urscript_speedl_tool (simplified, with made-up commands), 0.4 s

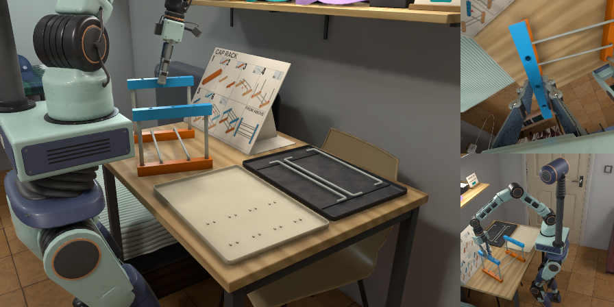R -224 279 1361, -25 97 -7, 27 0 -96, 21. Base. Camera 498, 0 37 93, 100 0 0

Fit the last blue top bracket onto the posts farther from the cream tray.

speedl(in_tool([0.007, 0.000, 0.028, 0.01, 0.01, 0.01]), a=5)
rq_move(255)
set_base([0.000, 0.000, 0.000])
